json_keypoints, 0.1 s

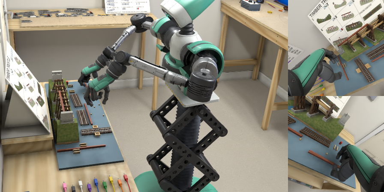R 466 -261 31, 11 5 -99, 99 -4 10, 10, tips 18 29 106, 18 64 108, 7 44 74, -10 40 66, -21 39 59. L 505 231 202, 0 -1 -100, -100 0 0, 38, tips 15 -20 124, 24 -73 125, 6 -73 125, -10 -40 66, -21 -39 59. Base. Camera 777 1657 981, -28 -84 -46, -96 29 6
{"right": {"points": [453.7, -266.7, 150.6, 451.7, -260.4, 29.9, 481.2, -261.7, 33.0], "thumb": [17.5, 29.4, 106.4], "index": [17.7, 64.4, 107.8], "middle": [6.6, 43.7, 73.7], "ring": [-9.8, 39.9, 66.0], "little": [-20.9, 39.4, 59.4]}, "left": {"points": [504.9, 232.2, 322.4, 475.7, 231.5, 202.4, 533.9, 231.4, 202.4], "thumb": [14.7, -20.2, 124.0], "index": [23.9, -73.4, 125.1], "middle": [6.2, -73.4, 124.9], "ring": [-9.7, -40.0, 66.1], "little": [-21.4, -38.8, 59.4]}, "base": [0.0, 0.0, 0.000]}

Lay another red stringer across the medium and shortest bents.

{"right": {"points": [452.9, -266.7, 141.3, 450.8, -260.4, 20.6, 480.5, -261.7, 23.7], "thumb": [17.6, 29.2, 106.4], "index": [17.3, 64.1, 107.7], "middle": [6.6, 43.7, 73.8], "ring": [-9.9, 39.8, 65.9], "little": [-20.6, 39.4, 59.5]}, "left": {"points": [505.0, 232.2, 322.3, 475.6, 231.5, 202.3, 534.1, 231.5, 202.3], "thumb": [14.8, -20.6, 124.0], "index": [23.9, -73.5, 125.1], "ring": [-9.8, -39.9, 66.1], "little": [-20.7, -39.1, 59.9]}, "base": [0.0, -0.1, 0.000]}
